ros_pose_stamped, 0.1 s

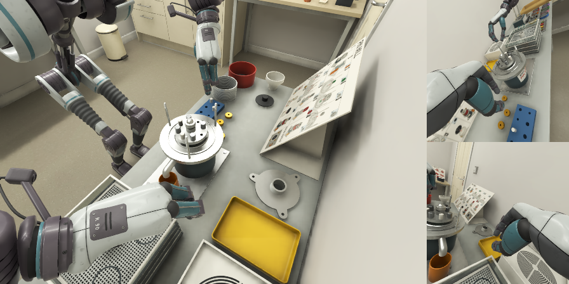R 856 -357 179, 15 46 -88, 69 58 43, 15, tips 21 40 153, 30 76 154, 6 75 154. L 695 11 169, 7 -6 -100, -65 75 -9, 10, tips 21 -36 153, 23 -80 155, 9 -54 93. Base. Camera 978 -442 540, -31 55 -77, 86 50 1
right_pose: {position: {x: 0.8563, y: -0.3572, z: 0.1790}, orientation: {x: -0.383, y: -0.890, z: -0.249, w: 0.023}}
right_gripper: {position: 0.0148}
right_thumb: {thumb_x: 0.0214, thumb_y: 0.0403, thumb_z: 0.1534}
right_index: {index_x: 0.0297, index_y: 0.0755, index_z: 0.1542}
right_middle: {middle_x: 0.0060, middle_y: 0.0753, middle_z: 0.1541}
left_pose: {position: {x: 0.6946, y: 0.0111, z: 0.1689}, orientation: {x: -0.349, y: 0.936, z: -0.042, w: 0.021}}
left_gripper: {position: 0.0104}
left_thumb: {thumb_x: 0.0210, thumb_y: -0.0362, thumb_z: 0.1529}
left_index: {index_x: 0.0234, index_y: -0.0799, index_z: 0.1548}
left_middle: {middle_x: 0.0089, middle_y: -0.0541, middle_z: 0.0932}
base: {forward: 0.0000, left: 0.0000, turn_left: 0.000}

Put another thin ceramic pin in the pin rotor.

right_pose: {position: {x: 0.8567, y: -0.3571, z: 0.1800}, orientation: {x: -0.382, y: -0.890, z: -0.249, w: 0.023}}
right_thumb: {thumb_x: 0.0216, thumb_y: 0.0403, thumb_z: 0.1534}
right_index: {index_x: 0.0297, index_y: 0.0755, index_z: 0.1539}
right_middle: {middle_x: 0.0060, middle_y: 0.0756, middle_z: 0.1544}
left_pose: {position: {x: 0.6929, y: 0.0248, z: 0.1540}, orientation: {x: -0.266, y: 0.963, z: -0.045, w: 0.021}}
left_gripper: {position: 0.0107}
left_thumb: {thumb_x: 0.0212, thumb_y: -0.0367, thumb_z: 0.1529}
left_index: {index_x: 0.0226, index_y: -0.0803, index_z: 0.1548}
left_middle: {middle_x: 0.0089, middle_y: -0.0541, middle_z: 0.0933}
base: {forward: 0.0001, left: -0.0001, turn_left: 0.000}
